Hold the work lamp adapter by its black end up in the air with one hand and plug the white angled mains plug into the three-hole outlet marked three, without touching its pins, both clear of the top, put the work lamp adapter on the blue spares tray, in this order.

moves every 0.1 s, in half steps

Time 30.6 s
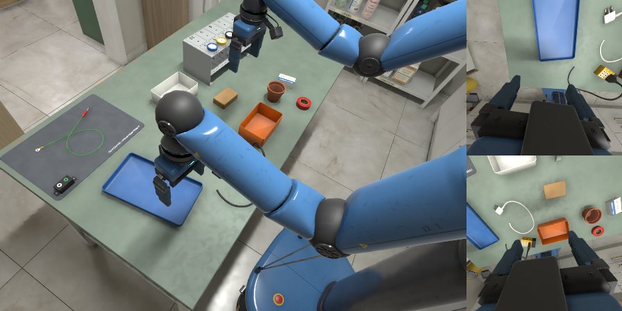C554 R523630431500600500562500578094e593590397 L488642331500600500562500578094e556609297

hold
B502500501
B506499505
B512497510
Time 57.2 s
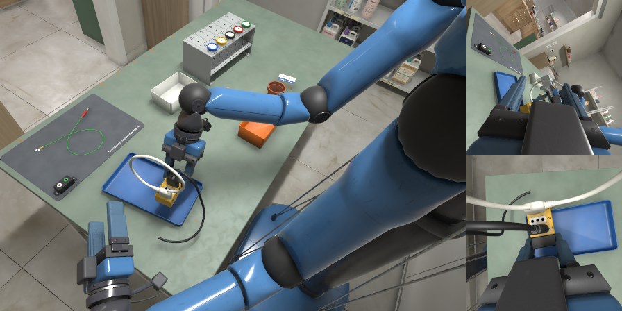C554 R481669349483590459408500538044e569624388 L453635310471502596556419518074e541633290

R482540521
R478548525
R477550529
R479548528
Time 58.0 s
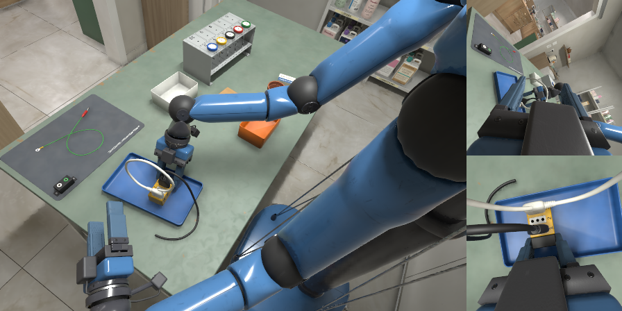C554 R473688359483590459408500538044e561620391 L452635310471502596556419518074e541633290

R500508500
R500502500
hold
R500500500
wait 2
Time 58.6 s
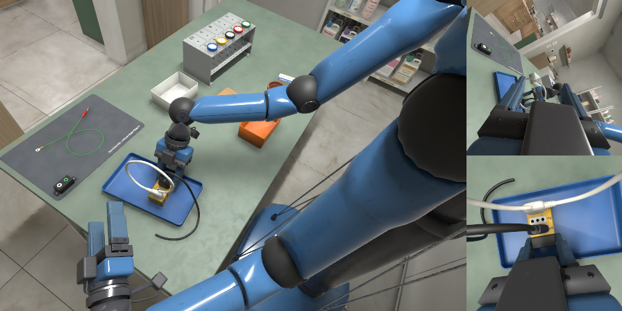C554 R473690359483589459407500538044e561619391 L453635310471502596556419518074e541633290

R500500500501500498521
hold
hold
R503502499500500500500
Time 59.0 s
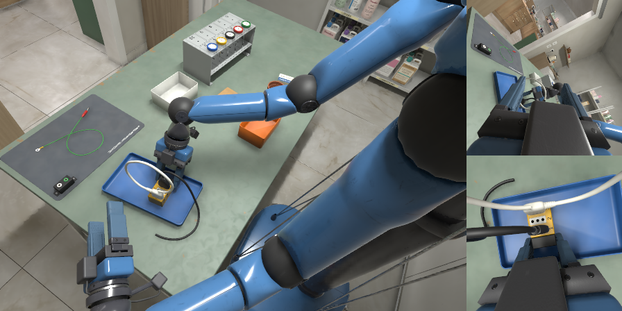C554 R473690359483590459407500538047e560619391 L453635310471502596556419518074e541633290

hold
R500500500
R501494503
R502486505
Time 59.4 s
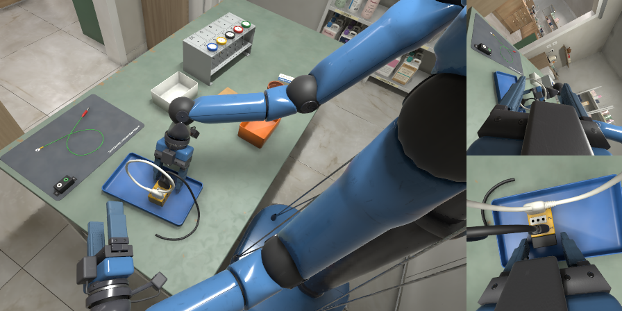C554 R473689359483590459407500538065e561619391 L453635310471502596556419518074e541633290

R504476511
R508462517
R508446521
R509432524
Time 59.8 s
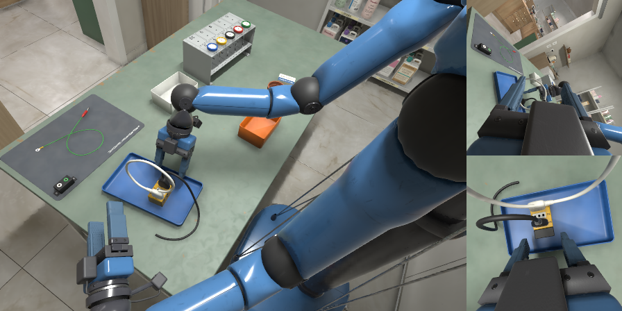C554 R475679363483590459408500538065e564621392 L453635310471502596556419518074e541633290

R510420522
R511416520
R507426518
R505446513
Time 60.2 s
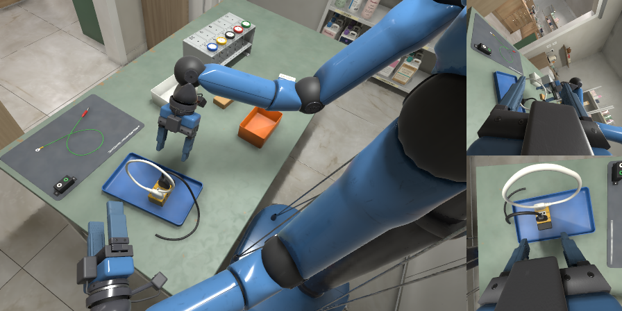C554 R477664367483590459408500538065e566623394 L453635310471502596556419518074e541633290

R501468507
hold
R500496500
hold
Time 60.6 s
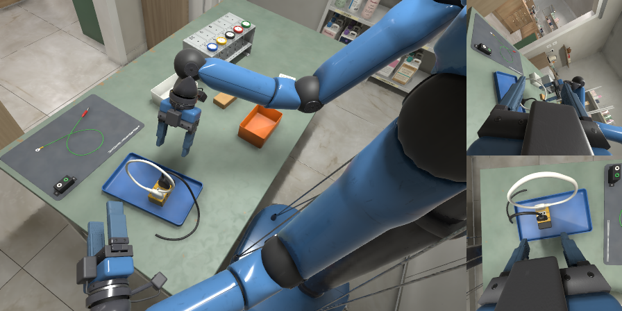C554 R477660368483590459407500538065e565622394 L452635310471502596556419518074e541633290

hold
hold
R500500500
hold
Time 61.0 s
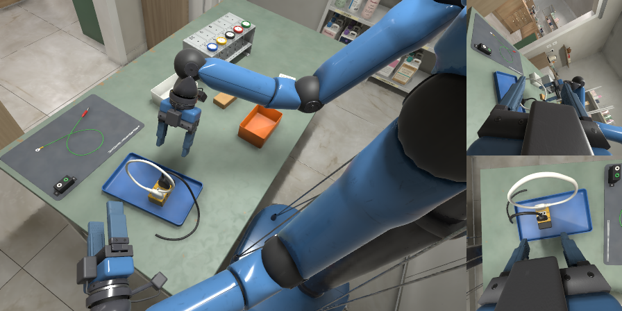C554 R477660368483590459407500538065e565622394 L453635310471502596556419518074e541633290

hold
hold
hold
hold
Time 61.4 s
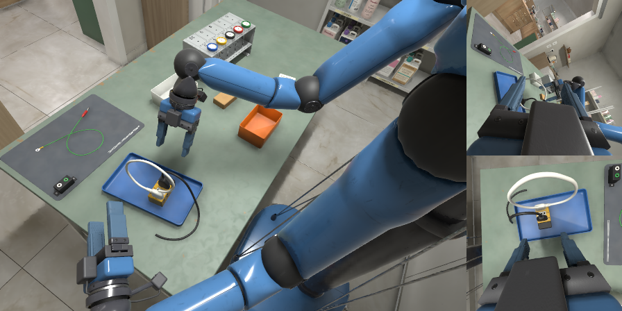C554 R477660368483590459407500538065e565622394 L453635310471502596556419518074e541633290

done
